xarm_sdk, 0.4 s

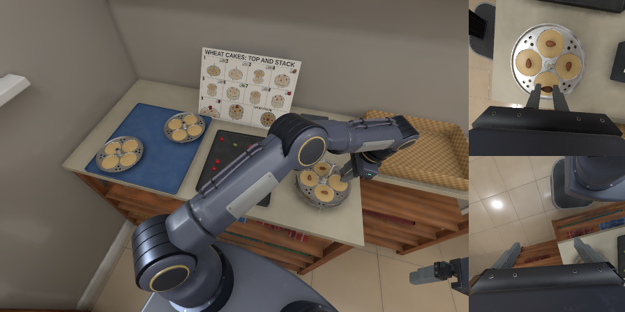R 243 -316 266, 0 0 -100, 0 100 0, 110. L 538 -127 115, -5 18 -98, 96 28 0, 23. Base. Head 27 54. Camera 38 31 740, 52 27 -81, 45 -89 0
right.set_servo_cartesian([243.3, -315.5, 265.8, 179.9, -0.1, -180.0])
right.set_gripper_position(850)
left.set_servo_cartesian([537.6, -126.9, 114.6, 179.8, -10.5, 106.2])
left.set_gripper_position(181)
base.move(0.0, 0.0, 0.0)
head.move(27.0, 54.0)

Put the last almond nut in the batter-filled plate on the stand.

right.set_servo_cartesian([243.2, -315.6, 265.7, 180.0, -0.1, -180.0])
left.set_servo_cartesian([538.1, -127.3, 87.8, 179.8, -10.0, 106.3])
left.set_gripper_position(144)
